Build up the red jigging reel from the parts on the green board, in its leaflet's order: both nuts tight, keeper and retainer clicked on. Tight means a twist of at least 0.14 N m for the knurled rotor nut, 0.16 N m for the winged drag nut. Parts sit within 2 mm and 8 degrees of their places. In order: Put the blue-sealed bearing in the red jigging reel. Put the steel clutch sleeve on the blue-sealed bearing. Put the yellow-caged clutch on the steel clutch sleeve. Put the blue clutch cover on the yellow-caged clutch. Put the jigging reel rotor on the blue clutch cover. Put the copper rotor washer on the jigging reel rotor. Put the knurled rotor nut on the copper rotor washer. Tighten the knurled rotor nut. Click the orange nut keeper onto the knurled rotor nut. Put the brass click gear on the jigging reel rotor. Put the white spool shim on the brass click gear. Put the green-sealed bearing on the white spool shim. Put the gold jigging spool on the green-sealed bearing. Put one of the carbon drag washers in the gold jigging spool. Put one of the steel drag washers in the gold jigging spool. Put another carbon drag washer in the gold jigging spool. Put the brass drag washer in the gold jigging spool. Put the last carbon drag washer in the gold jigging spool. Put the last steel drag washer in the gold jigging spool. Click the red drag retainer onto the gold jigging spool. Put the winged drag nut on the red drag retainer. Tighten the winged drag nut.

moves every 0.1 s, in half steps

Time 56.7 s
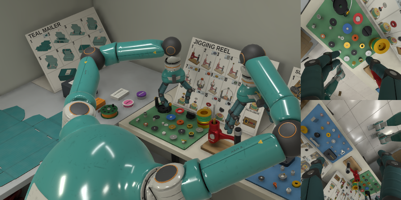C531 R564721576500600500403500476126t500425646i512574647m488574647e576686507 L504751669500600500600500505060t500544646i512467647m488467647e432701669

L428538564t500491500i500512500m500512500
L428538562t500489500i500512500m500512500
L426538565t500488500i500506500m500505500e433498494
L428538564t500488500i500506500m500506500e439498491
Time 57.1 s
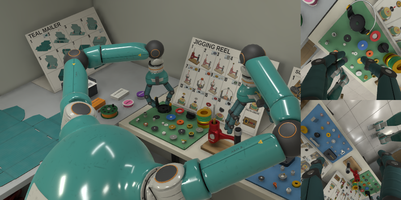C531 R564721576500600500403500476126t500425646i512574647m488574647e576686507 L489759681500600500600500505037t500533646i512479647m488479647e416702669

L431538561t500488500e447500490
L437538554t500498499i500503499m500503499e456500491
L452534542t500496499i500505499m500505499
L473534523t500499500i500501500m500501500
